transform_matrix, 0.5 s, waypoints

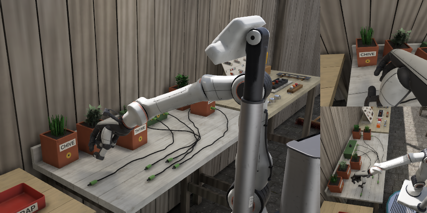R 580 320 943, 10 50 -86, 99 -12 4, 20, tips 24 38 154, 23 98 157, 8 62 105, -14 57 93, -30 56 84. Base. Camera -609 769 1573, 80 -51 -33, -54 -84 0
matrix: 0.087 0.992 0.096 0.580 0.856 -0.124 0.503 0.320 0.510 0.039 -0.859 0.943; gripper: 0.020; thumb: 0.024 0.038 0.154; index: 0.023 0.098 0.157; middle: 0.008 0.062 0.105; ring: -0.014 0.057 0.093; little: -0.030 0.056 0.084
base: 0.000 0.000 0.000

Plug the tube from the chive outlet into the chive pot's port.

matrix: -0.263 0.955 -0.134 0.536 0.847 0.295 0.443 0.307 0.463 0.003 -0.887 0.890; gripper: 0.023; thumb: 0.023 0.035 0.155; index: 0.023 0.097 0.156; middle: 0.008 0.062 0.106; ring: -0.014 0.058 0.094; little: -0.030 0.056 0.085
